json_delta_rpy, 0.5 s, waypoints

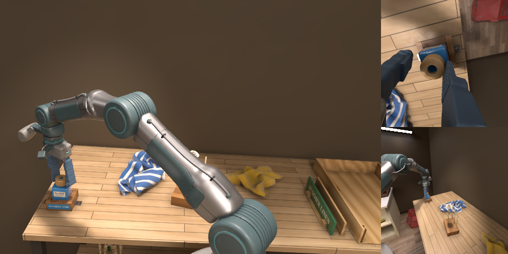R 474 579 105, 0 1 -100, 49 87 1, 58. Base. Camera -590 187 853, 90 -6 -44, -2 -100 8

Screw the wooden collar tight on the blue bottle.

{"arm": {"position": {"x": 2.6, "y": 2.0, "z": 42.2}, "rotation": {"roll": 0.1, "pitch": -0.3, "yaw": 6.0}}, "base": {"forward": 0.0, "left": -0.1, "turn_left": 0.0}}
